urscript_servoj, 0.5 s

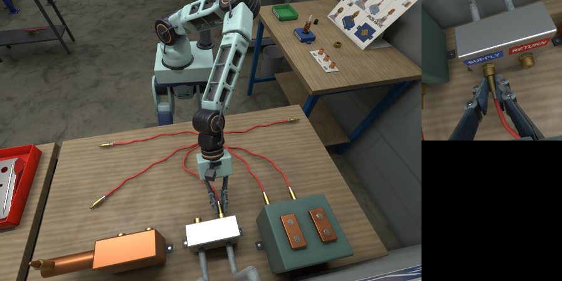R joints -50 59 -57 96 -90 -34 -57, 698 136 925, 55 7 -83, 13 -99 -1, 15. Torso joints 378. Base. Camera 907 104 1592, -57 3 -82, 7 100 -2
servoj([-0.8801, 1.0250, -0.9910, 1.6698, -1.5780, -0.6018, -0.9895])
rq_move(227)
set_torso([0.378])
set_base([0.000, 0.000, 0.0000])

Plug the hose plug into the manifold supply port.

servoj([-0.8850, 1.0190, -0.9927, 1.6780, -1.5788, -0.6007, -0.9918])
rq_move(199)
